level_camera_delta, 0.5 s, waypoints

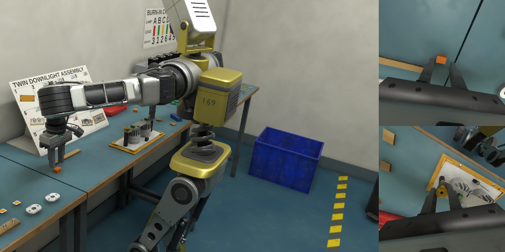R -97 614 1560, -1 100 0, 25 0 -97, 25. L -393 670 1132, 0 100 0, -38 0 -93, 34. Base. Camera 713, 5 38 92, 99 -13 0

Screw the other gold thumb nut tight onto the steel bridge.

R499499500500629500475 L500499500 B500500500
